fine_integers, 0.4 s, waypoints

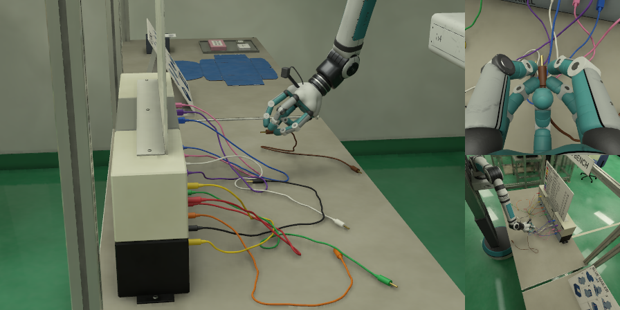R 410 -468 135, 73 19 -66, -37 -70 -61, 23, tips 0 -25 147, 23 -7 147, 9 8 144, 13 -17 93, -10 -5 144. Base. Camera 728 1259 716, -11 -93 -35, -99 12 0
41007,-46847,13520,-23484,8556,-9416,2283,0,-2475,14665,2294,-708,14718,873,839,14411,1278,-1715,9334,-989,-462,14351,0,0,0

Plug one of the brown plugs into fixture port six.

50335,-35307,12500,-23286,10174,-9859,795,0,-2492,14671,2282,-709,14721,48,220,13858,1250,-1734,9368,109,68,13583,-1,38,2
